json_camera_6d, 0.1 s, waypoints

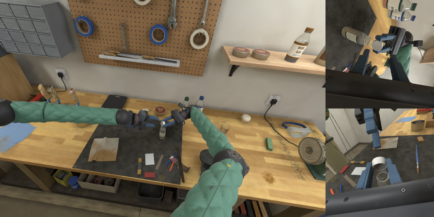R 9 95 984, -91 37 -19, -39 -62 68, 30. L -49 81 935, 79 16 60, 48 -77 -43, 46. Camera 850, 7 -75 -66
{"right": {"position": [0.009, 0.095, 0.984], "rotation": [-0.135, -0.689, -0.712, -0.394, -0.622, 0.677], "gripper": 0.030}, "left": {"position": [-0.049, 0.081, 0.935], "rotation": [-0.389, -0.622, 0.679, 0.482, -0.766, -0.426], "gripper": 0.046}}

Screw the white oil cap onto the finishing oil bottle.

{"right": {"position": [0.011, 0.096, 0.985], "rotation": [-0.037, -0.726, -0.687, -0.394, -0.621, 0.678], "gripper": 0.026}, "left": {"position": [-0.034, 0.080, 0.943], "rotation": [-0.390, -0.626, 0.676, 0.442, -0.771, -0.459], "gripper": 0.045}}
